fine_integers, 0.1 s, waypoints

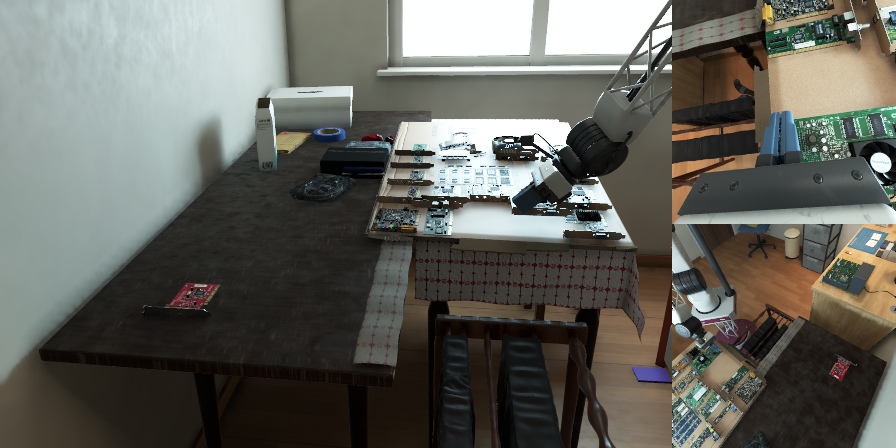R 524 171 88, 52 52 -68, 70 -71 0, 0. Camera -292 1214 595, 76 -52 -39, -58 -82 -4
52428,17142,8800,-24300,-9973,-10628,35

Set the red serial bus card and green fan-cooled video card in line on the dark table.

54253,20563,9140,-24363,-9935,-10628,0
